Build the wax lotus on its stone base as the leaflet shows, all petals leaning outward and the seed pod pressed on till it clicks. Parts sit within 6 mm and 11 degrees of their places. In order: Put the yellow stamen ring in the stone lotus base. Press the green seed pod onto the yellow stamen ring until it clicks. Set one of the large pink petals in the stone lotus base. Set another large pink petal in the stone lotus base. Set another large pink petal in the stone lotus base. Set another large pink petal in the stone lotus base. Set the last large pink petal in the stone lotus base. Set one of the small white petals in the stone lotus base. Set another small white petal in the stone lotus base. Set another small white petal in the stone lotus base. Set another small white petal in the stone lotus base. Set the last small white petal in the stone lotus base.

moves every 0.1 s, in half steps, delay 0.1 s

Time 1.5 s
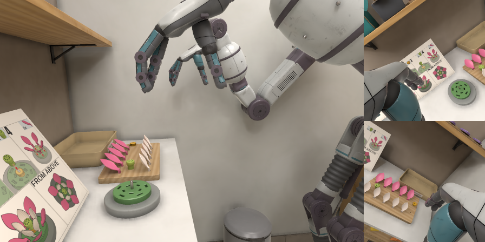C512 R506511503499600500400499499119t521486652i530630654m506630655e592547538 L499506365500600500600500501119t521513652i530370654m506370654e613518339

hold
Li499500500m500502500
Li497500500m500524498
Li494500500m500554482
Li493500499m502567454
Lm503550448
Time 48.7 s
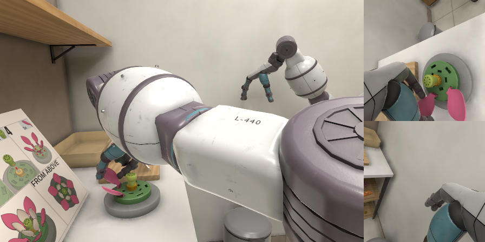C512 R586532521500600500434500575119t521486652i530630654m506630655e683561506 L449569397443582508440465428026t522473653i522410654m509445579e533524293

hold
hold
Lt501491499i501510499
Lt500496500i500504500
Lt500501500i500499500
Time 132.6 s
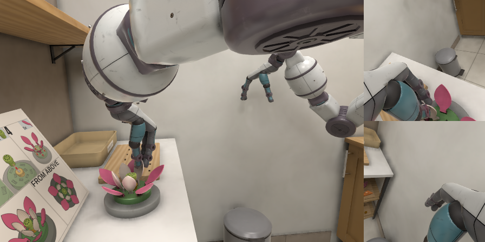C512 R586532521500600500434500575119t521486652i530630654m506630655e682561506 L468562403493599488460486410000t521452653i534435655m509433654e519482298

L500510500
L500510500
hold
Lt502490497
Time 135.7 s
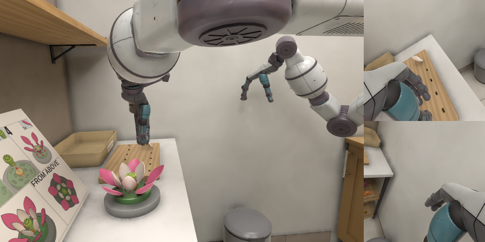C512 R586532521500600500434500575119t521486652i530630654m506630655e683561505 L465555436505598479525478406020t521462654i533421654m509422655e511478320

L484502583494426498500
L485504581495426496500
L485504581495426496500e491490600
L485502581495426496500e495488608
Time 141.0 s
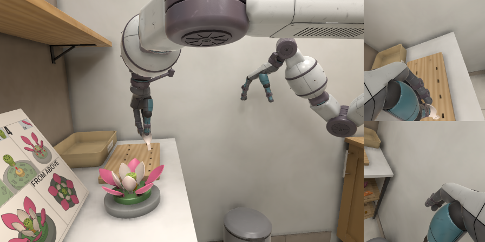C512 R586532521499600500434500575119t521486652i530630654m506630655e683561506 L465552449507596473534473410000t522450652i534433654m509432654e508477333

L515486439506578499500
L515486439504578498500
L513486438502578497500
L512484437504578495500
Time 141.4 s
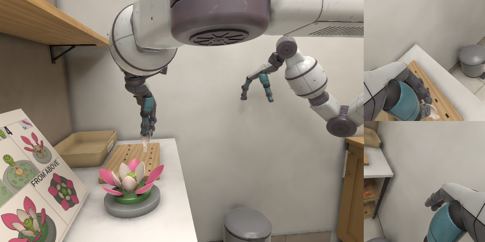C512 R586532521499600500434500575119t521486652i530630654m506630655e683561505 L467549438493597477484476404000t522450653i534433654m509433654e510478324

L513486435504578495500e504500481
L513486435504578495500
L513484432501578496500
L513484428499578494500
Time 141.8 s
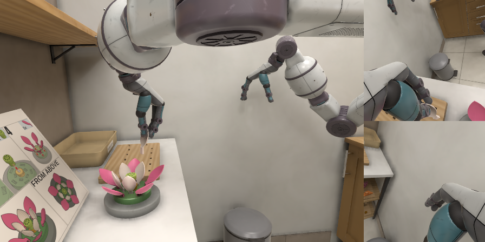C512 R586532521500600500434500575119t521486652i530630654m506630655e683561506 L470546424483598488433480429000t522450653i534433654m509433654e511479318

L514482423499580494500e504494488
L515484419499580494500e506492482
L516490407498578493500e511496468
L518504401496572495500e514502461
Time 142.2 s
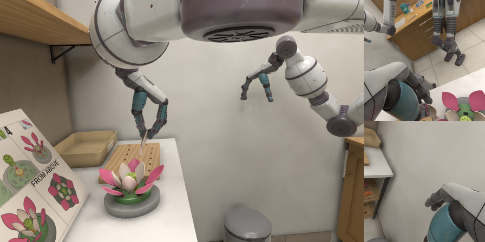C512 R586532521500600500434500575119t521486652i530630654m506630655e683562506 L473542405482598502403483486000t522450653i534433654m509433654e514478311

L507536423496548495500
L499572454495520496500
L489582482497506498500
L483562500
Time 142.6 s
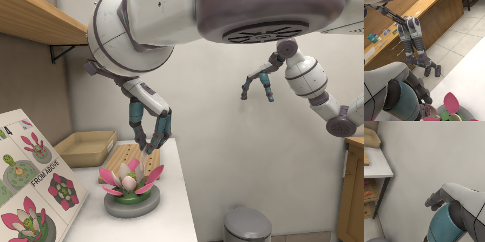C512 R587532521499600500434499575119t521486652i530630654m506630655e682561506 L475550392486599506402485515000t522450653i534433654m509433654e516480306

L489532504
L497508500499500502500
hold
hold
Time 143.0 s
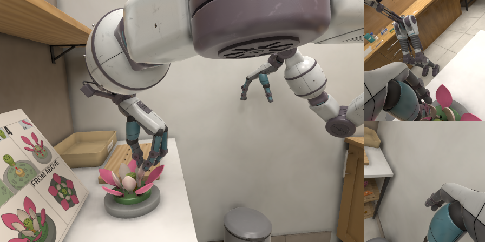C512 R586532521500600500434500575119t521486652i530630654m506630655e682561506 L472558392486599505402486516000t522450653i534433654m509433654e515482308

L500502500
L500506500498502499500
L500508500498504499500
L500508500
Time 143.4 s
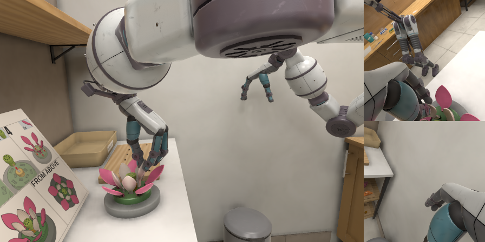C512 R586532521500600500434500575119t521486652i530630654m506630655e682561506 L473559391486599505402486517000t522450653i534433654m509433654e515482309

L500508500
L501508498
L500506500
L500504500
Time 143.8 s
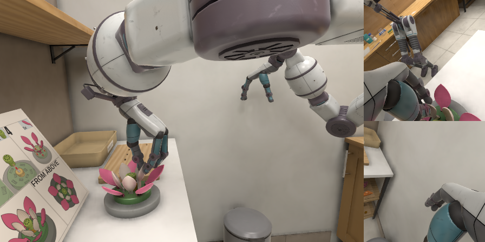C512 R586532521500600500434500575119t521486652i530630654m506630655e682561506 L473560391486599505403486518000t522450653i534433654m509433654e515483309

L500504500
L500506500
L500506500
L500506500t503487496i498508497
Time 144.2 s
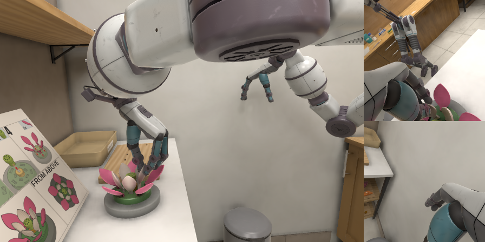C512 R586532521500600500434500575119t521486652i530630654m506630655e682561506 L473561391486599505403486518000t522450653i534433654m509433654e515483309

L500508500
L500510500
L500510500
L500508500
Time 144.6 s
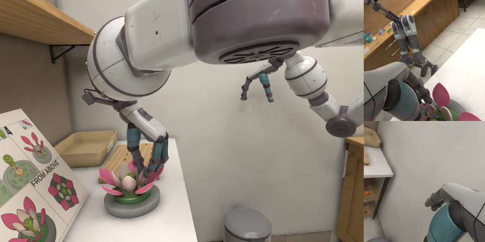C512 R586532521500600500434500575119t521486652i530630654m506630655e682561506 L473563391486599505403486518000t522450653i534433654m509433654e515484309

L500508500
L500506500
hold
hold
